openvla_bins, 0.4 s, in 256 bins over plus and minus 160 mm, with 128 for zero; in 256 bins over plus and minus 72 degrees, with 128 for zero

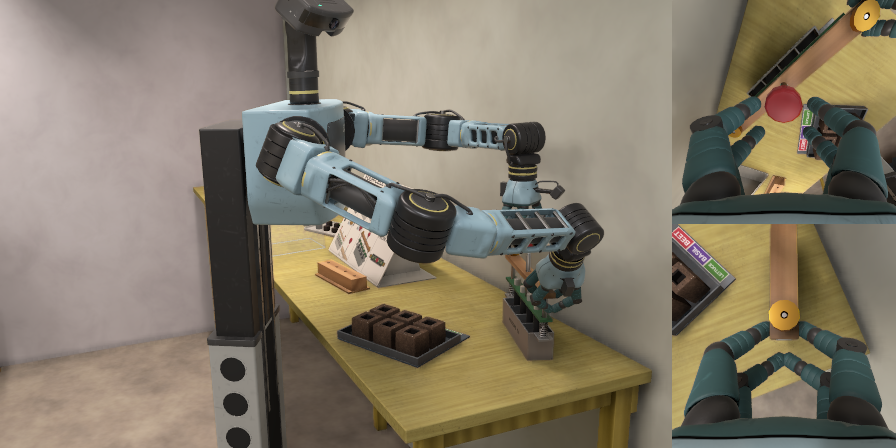R 423 153 1282, 3 66 75, 100 -4 -1, 21, tips 19 -18 130, 19 19 130, -19 5 125, -19 -5 125. L 405 33 1417, 4 97 24, -67 21 -71, 47, tips 19 32 131, 19 -32 131, -19 -30 131, -19 30 131. Base. Camera 622, -4 -97 -24

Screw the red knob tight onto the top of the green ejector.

128 128 128 128 128 128 15 128 128 128 128 128 128 128 128 128 128 128 128 127 131 116 124 41 106 107 128 128 128 128 128 128 128 128 128 128 128 128 128 128 128
